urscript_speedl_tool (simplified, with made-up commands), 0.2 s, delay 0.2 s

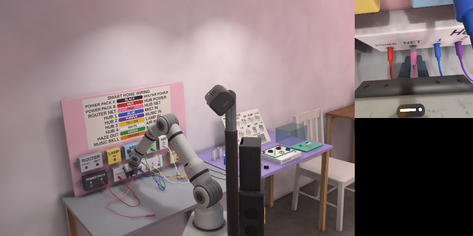R -359 864 1980, -35 79 49, 81 0 58, 14. Base. Camera 1691, -1 25 97, 100 6 0

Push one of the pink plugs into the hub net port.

speedl(in_tool([0.017, -0.002, 0.016, 0.00, 0.00, 0.00]), a=5)
rq_move(255)
set_base([0.000, 0.000, 0.00])
